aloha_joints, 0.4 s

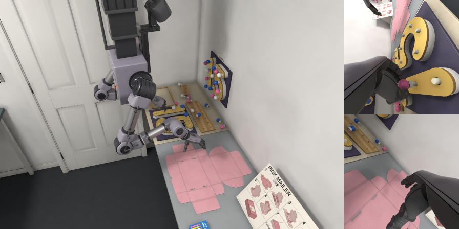R joints -33 8 138 0 -68 0, 295 -303 964, 1 -11 -99, 100 8 0, 96, tips 15 -12 123, 26 105 124, 5 106 125, -16 106 122, -40 102 103. L joints -45 4 129 30 -37 -90, 267 247 889, 57 28 -77, -44 90 0, 23, tips 15 -28 124, 22 -66 125, 5 -66 125, -12 -42 56, -28 -40 51. Torso joints 583. Base. Camera -141 -1256 2082, 23 74 -63, 95 -32 -2
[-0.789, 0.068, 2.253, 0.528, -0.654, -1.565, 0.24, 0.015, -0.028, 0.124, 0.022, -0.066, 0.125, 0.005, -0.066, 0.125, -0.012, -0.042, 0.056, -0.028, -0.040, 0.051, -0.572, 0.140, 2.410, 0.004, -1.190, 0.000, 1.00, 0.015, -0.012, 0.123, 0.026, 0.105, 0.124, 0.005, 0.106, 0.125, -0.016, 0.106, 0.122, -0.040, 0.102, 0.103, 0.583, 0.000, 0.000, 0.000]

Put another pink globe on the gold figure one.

[-0.783, 0.066, 2.229, 0.541, -0.638, -1.583, 0.08, 0.016, -0.040, 0.121, 0.021, -0.059, 0.123, 0.005, -0.059, 0.123, -0.012, -0.043, 0.056, -0.027, -0.040, 0.051, -0.572, 0.140, 2.410, 0.004, -1.190, 0.000, 1.00, 0.015, -0.012, 0.123, 0.026, 0.105, 0.124, 0.005, 0.106, 0.125, -0.016, 0.106, 0.122, -0.040, 0.102, 0.103, 0.583, 0.000, 0.000, 0.000]
